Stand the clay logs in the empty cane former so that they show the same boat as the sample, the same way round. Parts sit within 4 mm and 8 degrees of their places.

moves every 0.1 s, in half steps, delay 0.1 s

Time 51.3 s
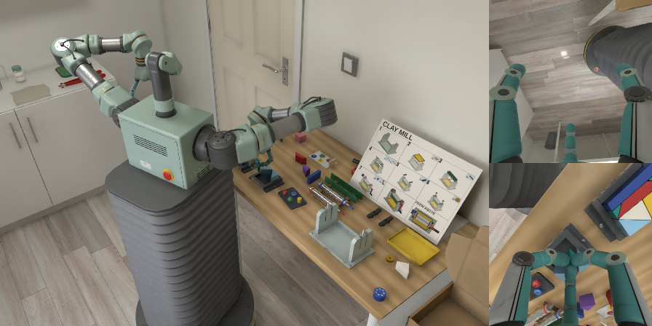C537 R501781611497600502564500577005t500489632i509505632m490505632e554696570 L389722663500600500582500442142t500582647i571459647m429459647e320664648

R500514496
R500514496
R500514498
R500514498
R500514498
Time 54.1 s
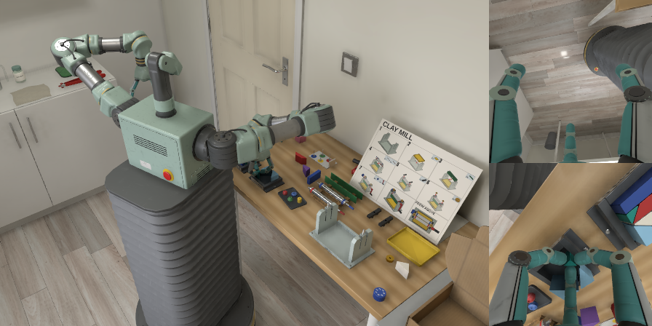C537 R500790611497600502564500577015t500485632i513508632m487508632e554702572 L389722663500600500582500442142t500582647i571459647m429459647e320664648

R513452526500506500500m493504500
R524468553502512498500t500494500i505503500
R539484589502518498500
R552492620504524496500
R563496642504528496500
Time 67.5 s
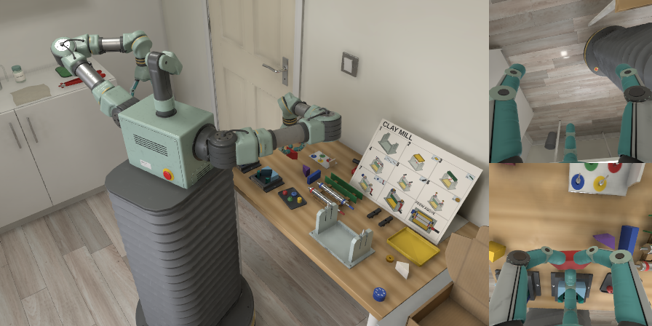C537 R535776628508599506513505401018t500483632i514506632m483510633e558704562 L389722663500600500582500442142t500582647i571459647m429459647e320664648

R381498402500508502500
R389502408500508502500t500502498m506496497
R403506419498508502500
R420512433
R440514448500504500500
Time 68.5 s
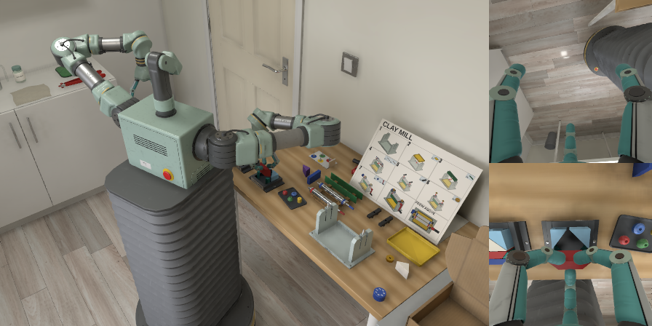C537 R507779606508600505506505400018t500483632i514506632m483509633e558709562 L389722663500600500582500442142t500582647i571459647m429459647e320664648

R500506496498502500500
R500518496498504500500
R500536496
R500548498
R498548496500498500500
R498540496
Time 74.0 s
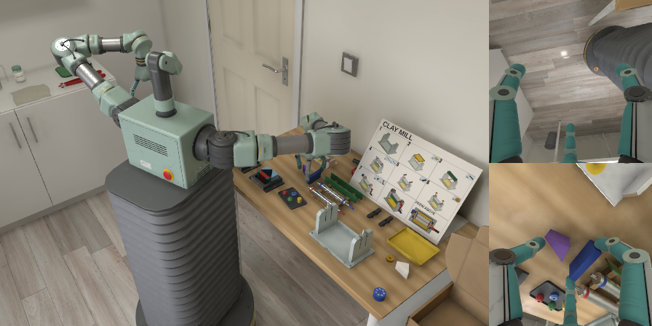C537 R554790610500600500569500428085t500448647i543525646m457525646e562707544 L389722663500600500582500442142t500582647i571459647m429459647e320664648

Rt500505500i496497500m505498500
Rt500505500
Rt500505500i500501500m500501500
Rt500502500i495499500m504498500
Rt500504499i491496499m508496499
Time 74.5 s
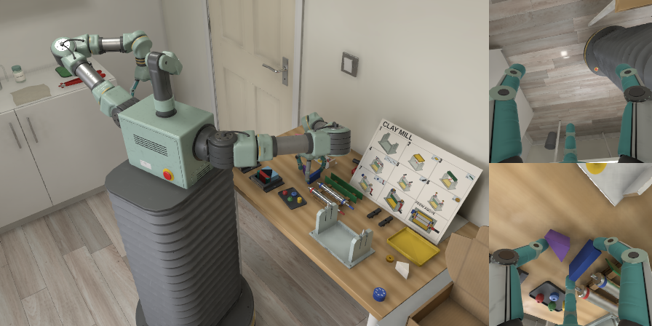C537 R554790610500600500569500428079t500454647i543524646m458524646e562707544 L389722663500600500582500442142t500582647i571459647m429459647e320664648

hold
hold
R500494498t500501500
R498472498
R498448498t500499501i496501501m504500501
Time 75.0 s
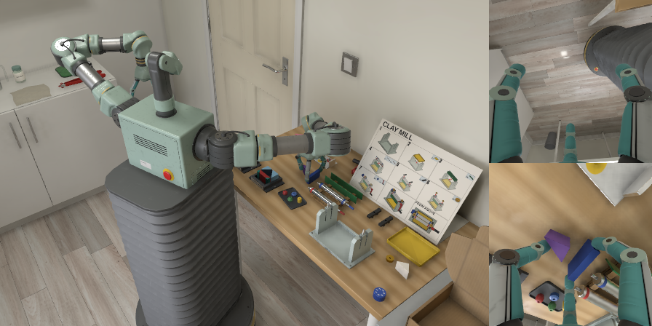C537 R554790610500600500569500428075t500458646i541521646m458522646e562707544 L389722663500600500582500442142t500582647i571459647m429459647e320664648

R496426498500498500500t500498501m505500501
R490420496500494500500i495501500m506500500
R474432493500482500500i494501500m507500500
R452452488500466500500i493500499m507500499
R418472483500440500500i492500499m508499499
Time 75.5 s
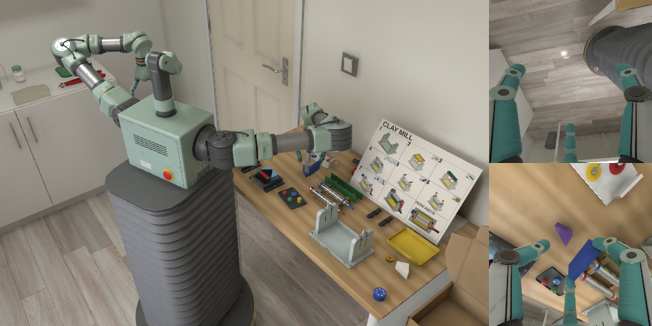C537 R552778609500600500572500431077t500456647i542523647m458523647e563701542 L389722663500600500582500442142t500582647i571459647m429459647e320664648

R387486476500416500500m509499499
R359492471500396500500i491499499
R343496469500386500500i490499499m510498499
R335496467500380500500i490498499
R335498465500380500500i489498499m511498499e481482583
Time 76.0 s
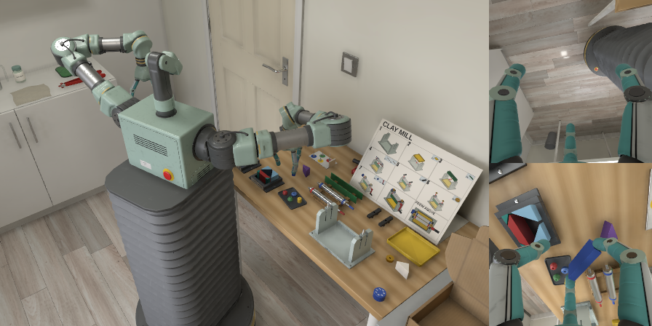C537 R529776605501600500598499483077t500456647i541523647m459523647e562697545 L389722663500600500582500442142t500582647i571459647m429459647e320664648

R347502467500386502500m511498498e475486593
R363506470498398502500i488497499m512498498e471488599
R391512475500418502500i487497498
R415514479500438502500m513498498
R446512484500462500500i486497498
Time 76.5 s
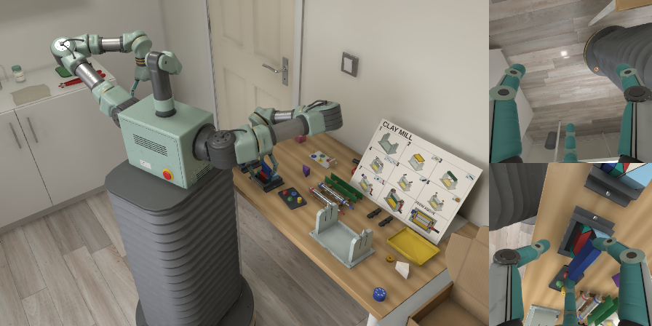C537 R502777600500600500587500549076t500456647i541523647m459523647e558695562 L389722663500600500582500442142t500582647i571459647m429459647e320663648

Ri485497498m514497498
R488502494500492500500
Ri484497498m515497498
R500498498
Ri483497497m516497497
hold
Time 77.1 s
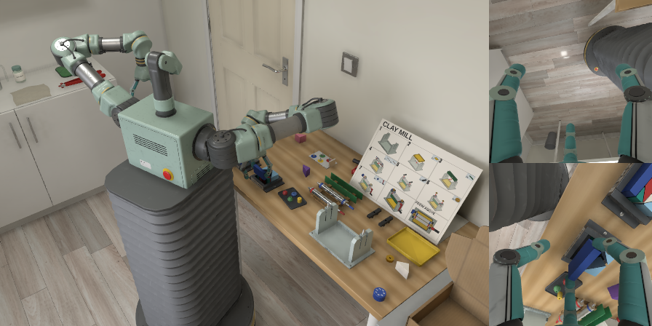C537 R497778599500600500580500560076t500456647i541523647m459522647e555696568 L389722663500600500582500442142t500582647i571459647m429459647e320663648

Ri482497497m517497497
hold
R500500498500502498500i481497497m518497497
R500502500
R500506500498504496500m519497497
R500510498i480496497
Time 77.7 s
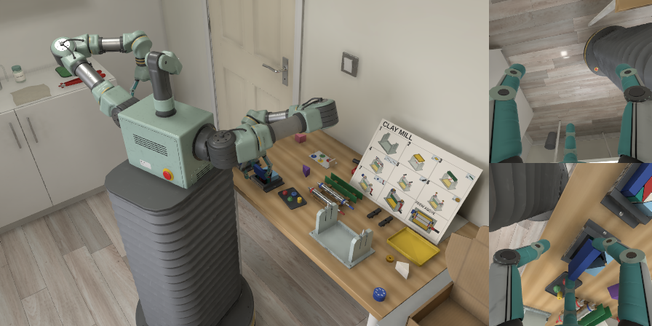C537 R497779599501600500580499560076t500456647i541522647m459522647e555696569 L389722663500600500582500442142t500582647i571459647m429459647e320664648

R500512498i480496496m520497496
R500512498500500500500i479496496
R502512498m521497496
R504514498i478496496
R504514498m522497496
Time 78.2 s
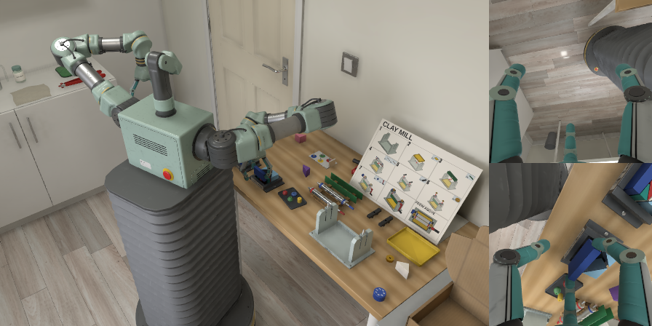C537 R497781599502600499581499559075t500456647i541522647m459522647e555697570 L389722663500600500582500442142t500582647i571459647m429459647e320664648

R504514500i477496496
R502510500i477496495m523497496
R502508500i476496495
R500508498
R500510498m524496495
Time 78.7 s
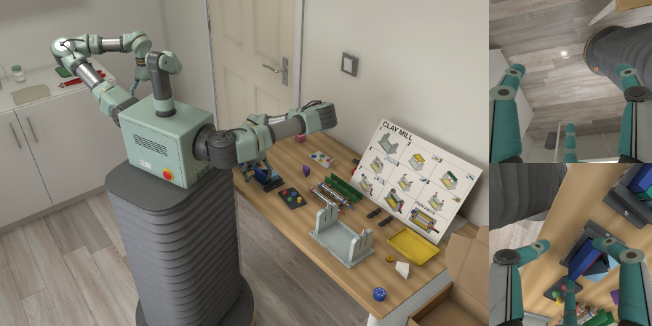C537 R498784600502600499581499559075t500456647i541522647m459522647e555699570 L389722663500600500582500442142t500582647i571459647m429459647e320664648

R500512496i475496495
R500514496m525496495
R500514496i474496494
R500514498m526496495
R500512498
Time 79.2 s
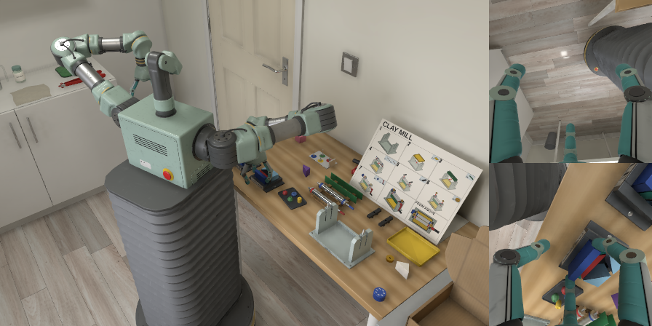C537 R498786600502600499581499559075t500456647i541522647m459522647e555701570 L389722663500600500582500442142t500582647i571459647m429459647e320664648

R500510498i473496494m527496495
Rm527496494
Rm528496494
Ri472496494
Rm529496494
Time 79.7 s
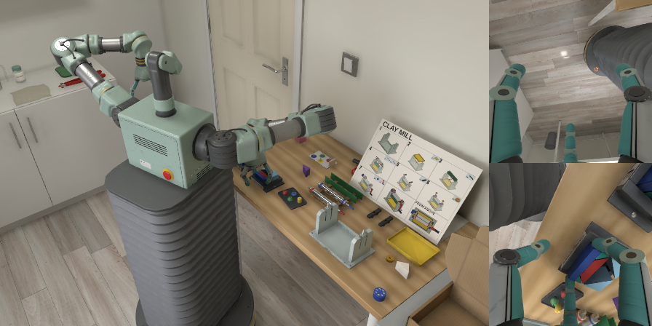C537 R498788600502600499581499559075t500456647i540522647m459522647e554703571 L389722663500600500582500442142t500582647i571459647m429459647e320664648

hold
Ri471496493m529496493
Rm530496493
Rt500491500i478501496m522501496
Ri479501496m521501496
Ri480502497m520502497
Ri481501497m519501497
Ri482501497m518500497
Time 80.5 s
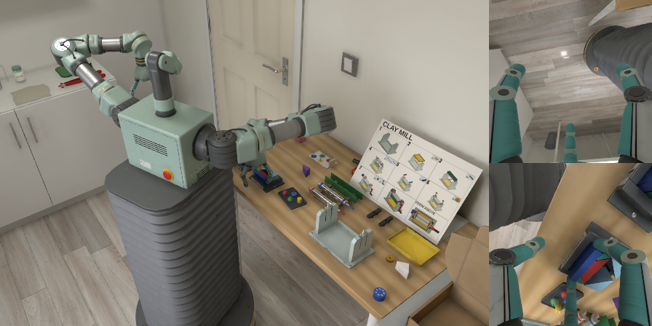C537 R498788600502600499581499559083t500447647i541525647m459526647e554703571 L389722663500600500582500442142t500582647i571459647m429459647e320664648

Ri483500497m517499497
Ri484500497m516499497
Ri485499498m515499498
Ri486499498m514498498
Ri487498498m513498498
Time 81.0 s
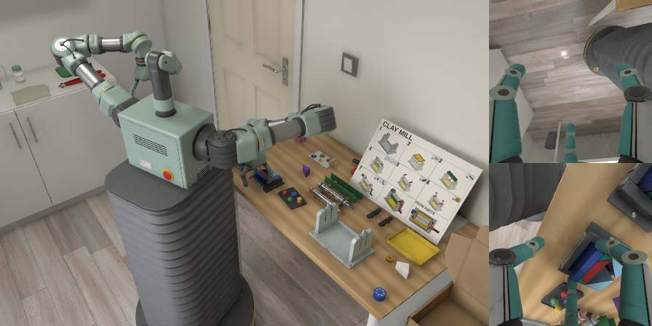C537 R498788600502600499581499559085t500447647i541528646m459527646e554703571 L389722663500600500582500442142t500582647i571459647m429459647e320664648

Ri488498498m512498498
Ri489498499m511498499
Ri490498499m510498499
Ri491498499
Ri492498499m509497499
Ri493498500m508497500
Ri494498500m507497500
Ri495498500m506498500
Ri495498500m505499500
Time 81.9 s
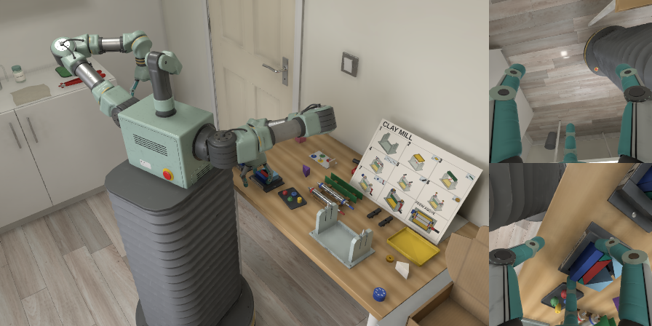C537 R498788600502600499581499559085t500447647i542527647m459526647e554703571 L389722663500600500582500442142t500582647i571459647m429459647e320664648

Ri496498500m504499500
Ri497498500m503499500
Rm502499499
Ri498499500
Ri499500500m501500500
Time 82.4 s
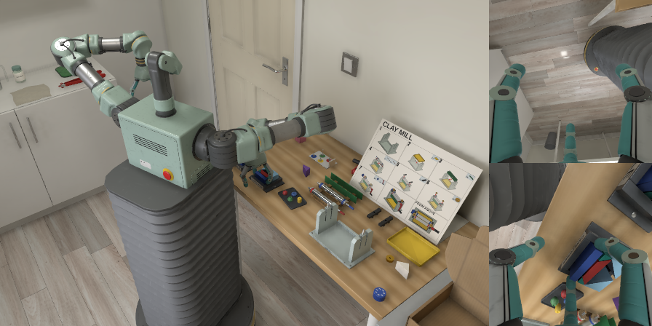C537 R498788600502600499581499559085t500447647i542525647m458525647e554703571 L389722663500600500582500442142t500582647i571459647m429459647e320664648

Rm500501500
Ri500501500m499501500
Ri501501500
Rm499500500
R500486496i502500500m498500500
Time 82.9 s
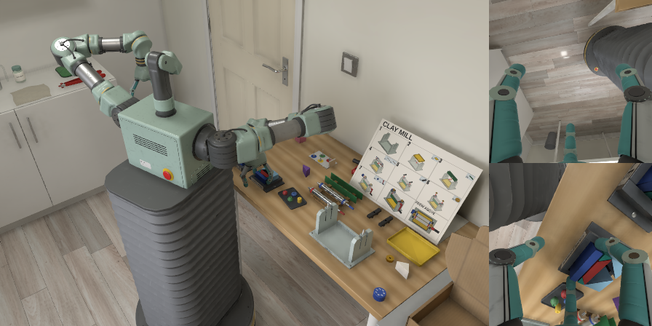C537 R498788600502600499581499559087t500447647i543526647m457526646e554703571 L389722663500600500582500442142t500582647i571459647m429459647e320664648

R502460494500502500500i503500500
R510444486502506500500m498501500
R525444473502514500500
R548460451500526500500t500508500i492496499m508495499
R576476428500540500500t500512496i489494496m510494496
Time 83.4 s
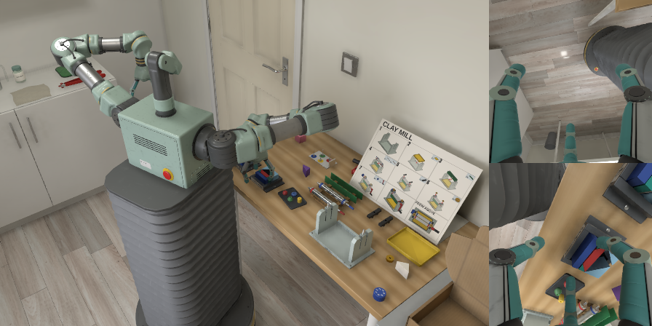C537 R500781598502600500583499555089t500447647i546526647m455527646e556698568 L389722663500600500582500442142t500582647i571459647m429459647e320664648

R603488409500552500500t500512494i489494494m510494494
R619494394502560500500t500510491i489494488m511493488
R626498382502566500500t500512490i490494490m510494490
R620498372502568500500t500508497i497498500m503498500
R616480366500568500500t500498501i499499497m501499497
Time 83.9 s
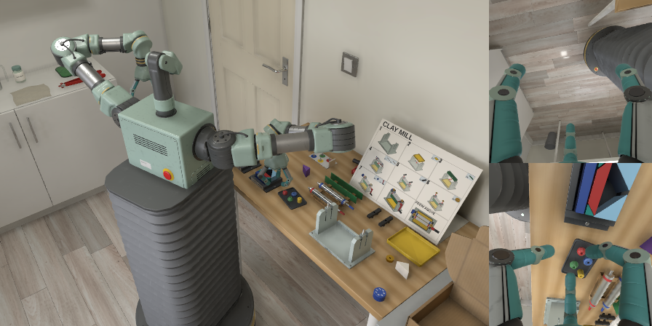C537 R520779580501600500597499523048t500467636i528516635m472516634e563697535 L389722663500600500582500442142t500582647i571459647m429459647e320664648

R614450366500568498500t500497499i498499497m502499497
R616418368500570498500t500500496i498499496m502499496
R616396372500570500500t500505496
R616392372500570500500t500504498i498499499m502499499
R618402372500568502500t500502499i499500500m500500501e416558375
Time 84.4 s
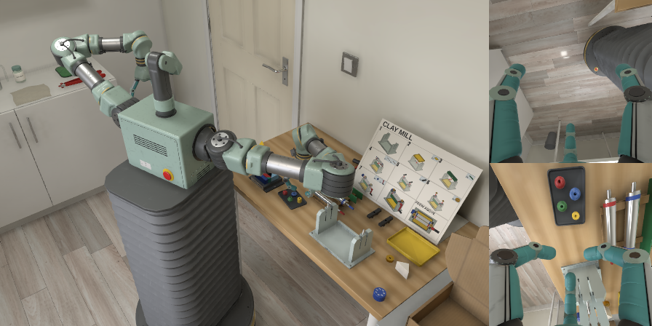C537 R543768555502600500597498478045t500469633i526515633m474515632e553702489 L389722663500600500582500442142t500582647i571459647m429459647e320664648

R618426372500568502500t500499500i498499499m502499499e427554408
R620452374500570502500t500501499i496497498m505497498e436544426
R620476374500570500500t500499500i500499500m501500500e450530448
R622488372498570500500t500501500i502501501m498501501e457518457
R624494372498570500500e471506471
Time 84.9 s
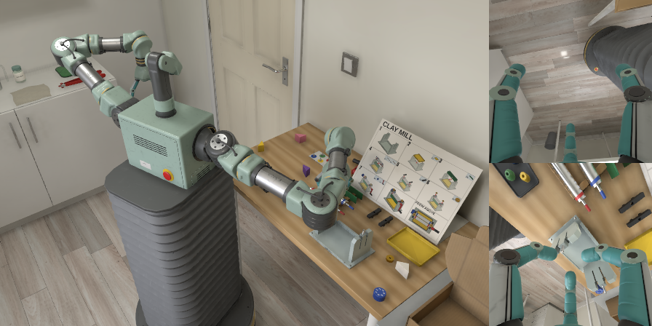C537 R565757532500600501578501437040t500469633i524513631m477513632e538712469 L389722663500600500582500442142t500582647i571459647m429459647e320663648

R624496372498570500500e483502483
R624504372498570498500e494498494
R624518372498568498500e502498502
R624536374498568498500e516500515
R624554374498568498500e529498527
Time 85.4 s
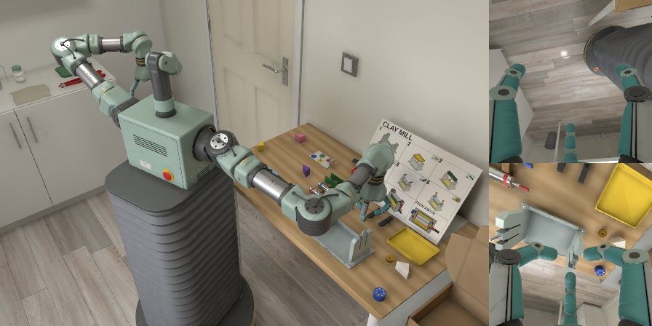C537 R589759507499600501542501409043t500470633i526515632m474515632e534713465 L389722663500600500582500442142t500582647i571459647m429459647e320663648

R620568380498566498500e537496537
R610578389498562498500e548496550
R593580407498552498500
R574578426496540498500
R554568446496528496500e546472554
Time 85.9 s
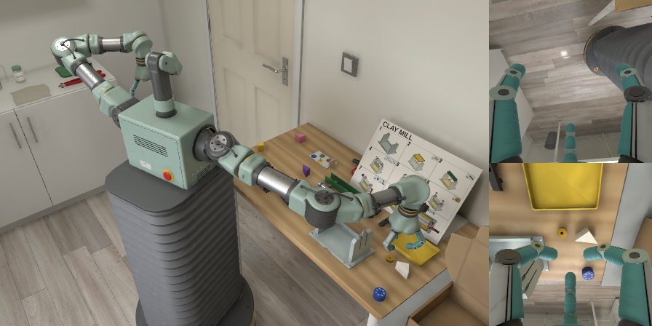C537 R609773487498600502503502400043t500470633i526515632m474515632e540713472 L389722663500600500582500442142t500582647i571459647m429459647e320663648

R533558467e535472541
R517548483
R506542492498504496500
R502530496
R500518498500502498500
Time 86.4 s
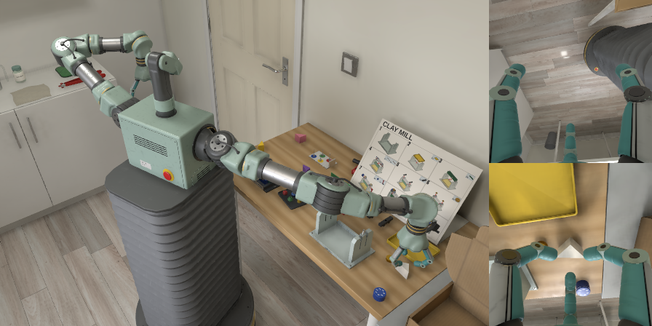C537 R615785481499600500494500400043t500470633i526515632m474515632e547708480 L389722663500600500582500442142t500582647i571459647m429459647e320663648

hold
hold
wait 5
R494494500
hold
hold
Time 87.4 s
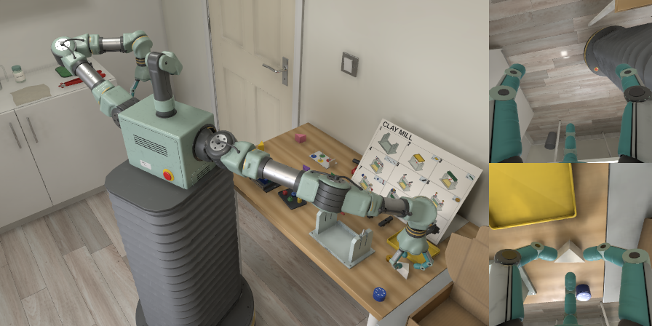C537 R615787481500600500493500400043t500470633i526515632m474515632e548708481 L389722663500600500582500442142t500582647i571459647m429459647e320663648

R496494502
hold
hold
hold
R496504500t500504500i497498500m503498500
R496512500500498500500t500503499i497499499m503499499
